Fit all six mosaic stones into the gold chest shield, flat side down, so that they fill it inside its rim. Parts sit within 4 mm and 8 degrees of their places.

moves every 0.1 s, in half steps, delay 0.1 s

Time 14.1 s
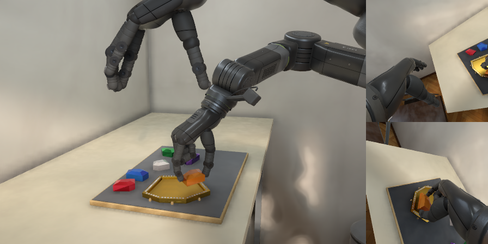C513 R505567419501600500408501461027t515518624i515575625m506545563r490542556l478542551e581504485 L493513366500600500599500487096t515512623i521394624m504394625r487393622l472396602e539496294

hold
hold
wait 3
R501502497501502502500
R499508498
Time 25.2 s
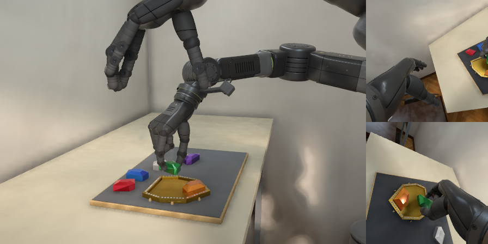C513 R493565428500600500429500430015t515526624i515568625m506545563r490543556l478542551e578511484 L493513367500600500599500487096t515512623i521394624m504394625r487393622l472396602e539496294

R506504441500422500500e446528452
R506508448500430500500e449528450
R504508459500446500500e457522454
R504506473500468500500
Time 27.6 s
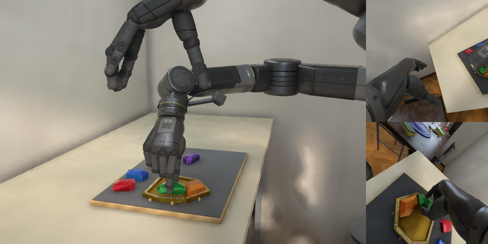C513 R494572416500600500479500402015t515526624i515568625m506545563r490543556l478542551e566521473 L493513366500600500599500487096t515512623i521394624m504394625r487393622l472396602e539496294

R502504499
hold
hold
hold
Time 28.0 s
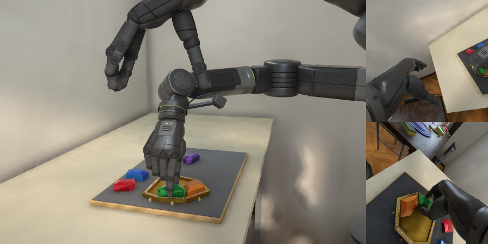C513 R494573416500600500479500402015t515526624i515568625m506545563r490543556l478542551e566521473 L493513366500600500599500487096t515512623i521394624m504394625r487393622l472396602e539496294

Rt502513497i501487497
Rt501504499i501496499
Rt500499500i500501500
Rt499499500
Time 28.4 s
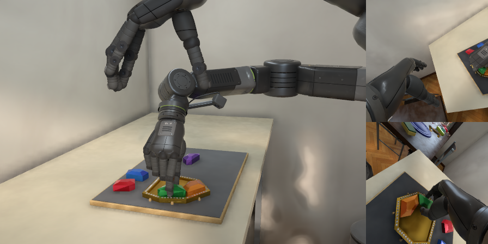C513 R494573416500600500479500402016t516525624i515569625m506545563r490543556l478542551e566521473 L493513366500600500599500487096t515512623i521394624m504394625r487393622l472396602e539496294

Rt500498500i500501500
Rt500498500i500502500
Rt500497500i500503500
Rt500497500m500500501
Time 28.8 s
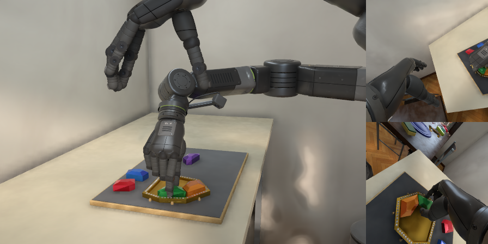C513 R494573416500600500479500402020t515523624i515571625m506545563r490543556l478542551e566521473 L493513366500600500599500487096t515512623i521394624m504394625r487393622l472396602e539496294

Rt500497500m500499505r500499502l500499501
Rm500498507r500498506l501498505
R503498498i500501500m500498507r500498504l501497505
R500498493m500500506r500498506l501499506
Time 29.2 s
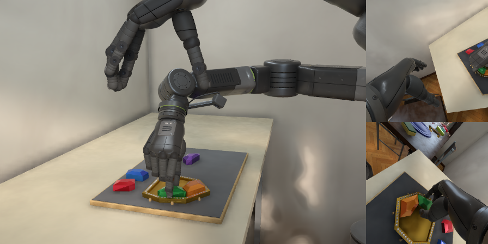C513 R494573416500600500479500402023t515520624i515573625m506543568r490541559l478540554e566521473 L493513366500600500599500487096t515512623i521394624m504394625r487393622l472396602e539496294

R498498489m500501505r500499505
hold
R501496494l500500502
R502488499r500500501
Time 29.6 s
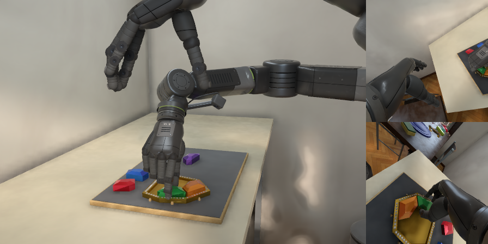C513 R494573415500600500479500402024t515520624i515574625m506543574r490540565l479540558e565521472 L493513366500600500599500487096t515512623i521394624m504394625r487393622l472396602e539496294

R504480502
R501472504500504500500
R493470504500512500500e503480501
R480472509500530500500
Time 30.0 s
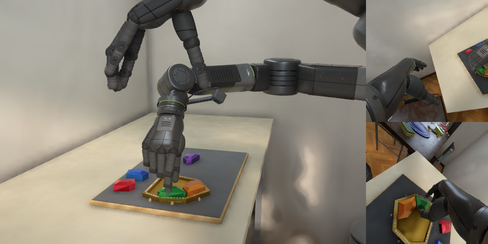C513 R494569415500600500477500403024t515520624i515574625m506544574r490540566l478539559e566520473 L493513366500600500599500487096t515512623i521394624m504394625r487393622l472396602e539496294

R468478517500550500500
R457484522500566500500
R449490525501574502500e504468499
R446494524501578502500e499464491
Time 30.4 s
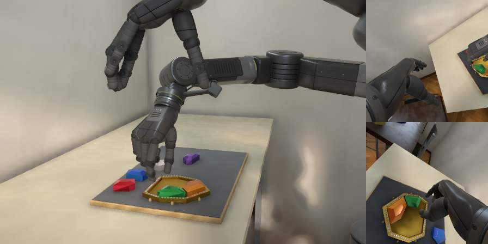C513 R486566419501600500444500417024t515520624i515574625m506544574r490540566l478539559e567516474 L493513366500600500599500487096t515512623i521394624m504394625r487393622l472396602e539496294

R446496524501580502500e493462483
R447500526499580503500e488460475
R449502525499578503500
R452506522501572502500
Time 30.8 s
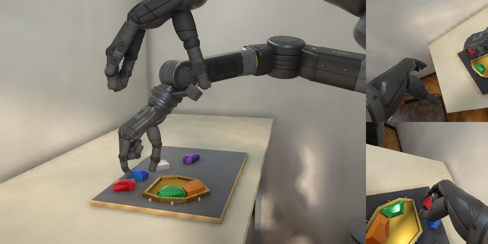C513 R475566424500600500409500459024t515520624i515574625m506544574r490540566l478539559e566508471 L493513366500600500599500487096t515512623i521394624m504394625r487393622l472396602e539496294

R457506519501564502500
R472508512501544502500
R486504507501524502500
R497502502502510499500
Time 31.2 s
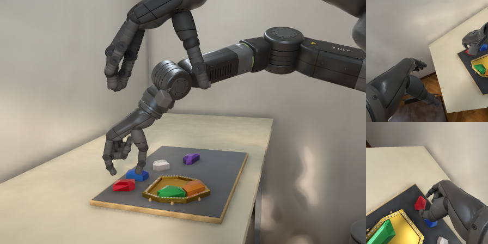C513 R468568427500600500400500495024t515520624i515574625m506544574r490540566l478539559e562503464 L493513366500600500599500487096t515512623i521394624m504394625r487393622l472396602e539496294

hold
R502498499500500500500
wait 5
R502500499t500494500i500506500
R502504499t500491500i500508500
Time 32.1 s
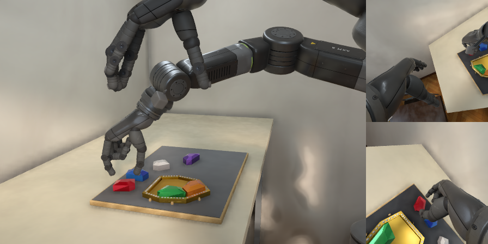C513 R467568428500600500400500498024t515520624i515574625m506544574r490540566l478539559e562503463 L493513366500600500599500487096t515512623i521394624m504394625r487393622l472396602e539496294

R502512499
R502520499e496506493
R502526499
R502522499i500501500
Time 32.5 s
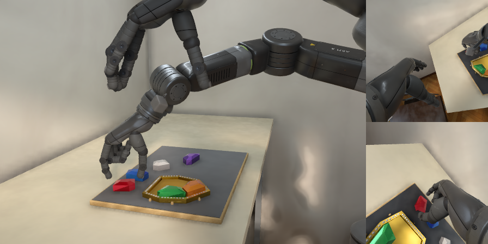C513 R467571428500600500400500498036t515511624i515582625m506544574r490540566l478539559e561504462 L493513366500600500599500487096t515512623i521394624m504394625r487393622l472396602e539496294

R503516498
R502506499
hold
hold
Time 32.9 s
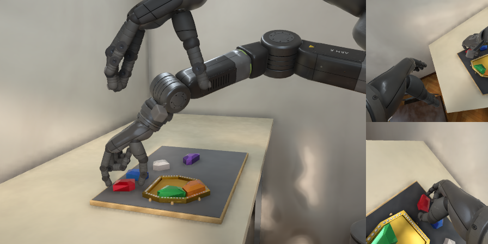C513 R467574428500600500400500498038t515511624i515583625m506544574r490540566l478539559e561506462 L493513366500600500599500487096t515512623i521394624m504394625r487393622l472396602e539496294

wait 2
Rt500503500i500497500
Rt500509500i500491500
Rt500512500i500488500
Rt500511500i500488500
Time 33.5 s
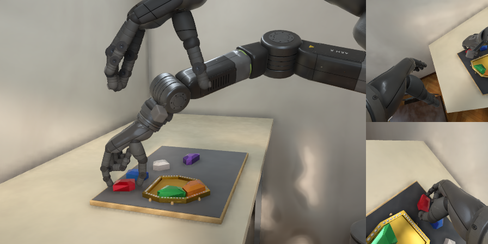C513 R467574428500600500400500498030t515516624i515577625m506544574r490540566l478539559e561506462 L493513366500600500599500487096t515512623i521394624m504394625r487393622l472396602e539496294

Rt500502500i500496500
Rt500504499i501494499m500500499
Rt501511498i502488497m500500497r500500497l501500497
Rt501517497i502484496
Rm500500497r500500497
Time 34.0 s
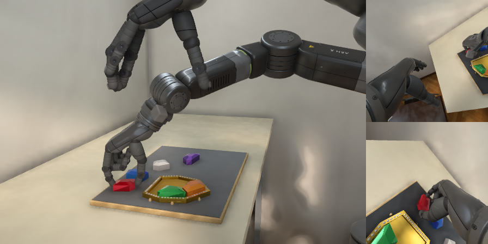C513 R467574428500600500400500498025t515518624i515573625m506544573r490540565l479539559e561506462 L493513366500600500599500487096t515512623i521394624m504394625r487393622l472396602e539496294

Rt502519496i502483496m500500497r500500497l501500498
Rm500500497l500500498
R502486499m500500497r500500497l500500498
R502474499m500500497r500500497l500500498
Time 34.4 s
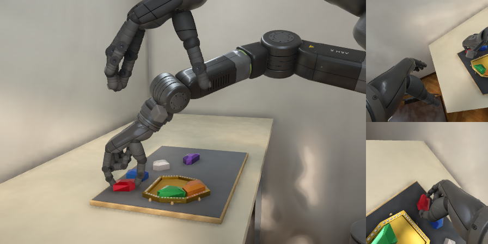C513 R467574428500600500400500498024t515519624i515572625m507544569r490540561l479539555e561506462 L493513366500600500599500487096t515512623i521394624m504394625r487393622l472396602e539496294

R504464499500496500500
R511462498500488500500t501517496m500500497r500501498l500501498
R522466490500468500500
R534474487500450500500
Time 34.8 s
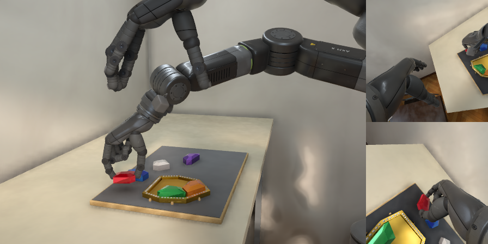C513 R467569427500600500400500494024t515519624i515572625m507544566r490540558l479540553e562504463 L493513366500600500599500487096t515512623i521394624m504394625r487393622l472396602e539496294

R544482483500434500500t502518496m500501498r500501499l500501499e521524539
R548490482500426500500e515532533
R550496478500420500500
R552502477500420500500r499501499l500501499
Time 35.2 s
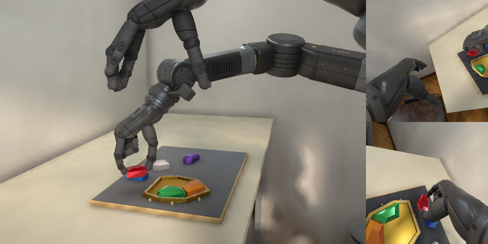C513 R475565425500600500411500455025t515519624i515572625m507545563r490541557l478541552e566507471 L493513366500600500599500487096t515512623i521394624m504394625r487393622l472396602e539496294

R547506480500426500500
R539510483499436498500
R528508488499456498500
R516506492500476500500e492506491
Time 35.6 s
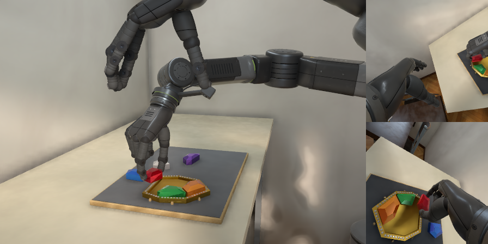C513 R484566421500600500444500417025t516519624i515572625m507545563r490542556l478542551e566516473 L493513366500600500599500487096t515512623i521394624m504394625r487393622l472396602e539496294

R508500494500490500500e496500493
hold
hold
hold
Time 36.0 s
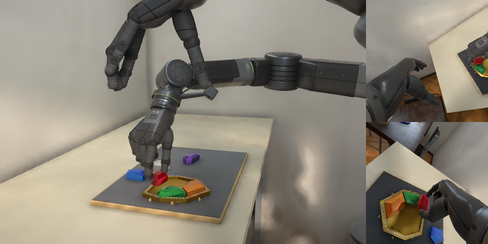C513 R486567420500600500454500411025t516519624i515572625m507545563r490542556l478542551e566517473 L493513366500600500599500487096t515512623i521394624m504394625r487393622l472396602e539496294

hold
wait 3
R498502501
R497506502500502500500
R498512501
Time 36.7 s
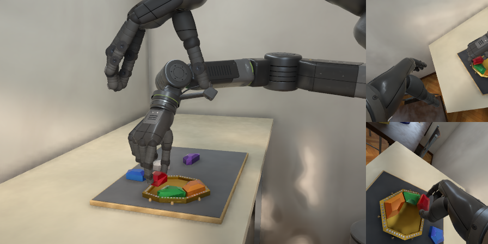C513 R485568420500600500454500411025t516519624i515572625m507545563r490542556l478542551e566517472 L493513366500600500599500487096t515512623i521394624m504394625r487393622l472396602e539496294

R500512500
R503512498
R505510497
R505508497
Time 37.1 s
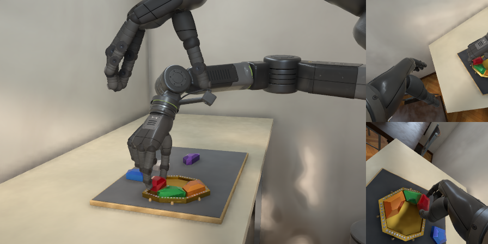C513 R485571420500600500453500412025t516519624i515572625m507545563r490542556l478542551e565519472 L493513366500600500599500487096t515512623i521394624m504394625r487393622l472396602e539496294

R504508499
hold
R503500498
hold
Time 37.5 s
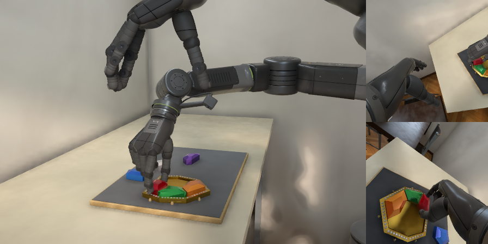C513 R486573420500600500453500412025t516519624i515572625m507545563r490542556l478542551e566520473 L493513366500600500599500487096t515512623i521394624m504394625r487393622l472396602e539496294

R502498499
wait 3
Rt500514498i501487498r500501500
Rt500505499i500496499
Rt500499500i500501500r500499500
